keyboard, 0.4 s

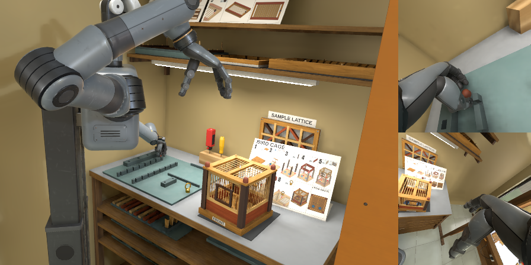R 21 147 876, 0 100 0, 98 0 21, 96, tips 17 -13 122, 29 106 123, 6 107 125, -18 107 121. L -199 726 1874, 2 100 3, -36 3 -93, 33, tips 17 -22 123, 26 -72 125, 6 -72 125, -13 -40 67. Camera 1588, 2 29 96, 100 -6 0

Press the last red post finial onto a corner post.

L> x5 thumb 0 -3 0 index 0 4 0 middle 0 4 0
